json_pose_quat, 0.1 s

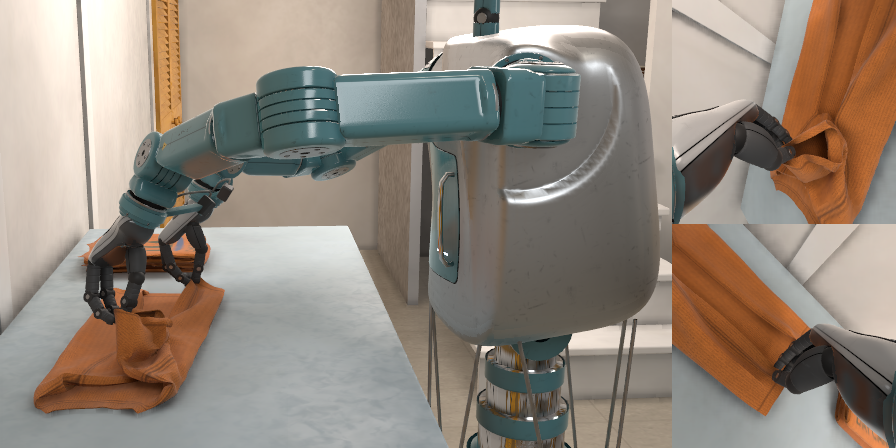R 541 -191 823, -24 1 -97, 97 -5 -24, 0, tips 16 42 122, 21 56 125, 4 55 124. L 613 122 861, -6 35 -93, -86 46 23, 0, tips 16 -43 122, 21 -56 124, 4 -56 124. Base. Camera 411 1287 1247, -8 -97 -22, -100 8 1
{"right": {"position": [0.541, -0.191, 0.823], "rotation": [0.085, -0.721, -0.682, 0.083], "gripper": 0.000, "thumb": [0.016, 0.042, 0.122], "index": [0.021, 0.056, 0.125], "middle": [0.004, 0.055, 0.124]}, "left": {"position": [0.613, 0.122, 0.861], "rotation": [0.061, -0.490, 0.853, 0.171], "gripper": 0.000, "thumb": [0.016, -0.043, 0.122], "index": [0.021, -0.056, 0.124], "middle": [0.004, -0.056, 0.124]}, "base": [0.000, 0.000, 0.000]}

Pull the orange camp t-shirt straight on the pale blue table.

{"right": {"position": [0.547, -0.192, 0.817], "rotation": [0.092, -0.720, -0.682, 0.089], "thumb": [0.017, 0.049, 0.120], "index": [0.021, 0.051, 0.122], "middle": [0.004, 0.054, 0.124]}, "left": {"position": [0.626, 0.120, 0.847], "rotation": [0.034, -0.464, 0.870, 0.160], "thumb": [0.016, -0.047, 0.120], "index": [0.020, -0.051, 0.123], "middle": [0.004, -0.055, 0.123]}}
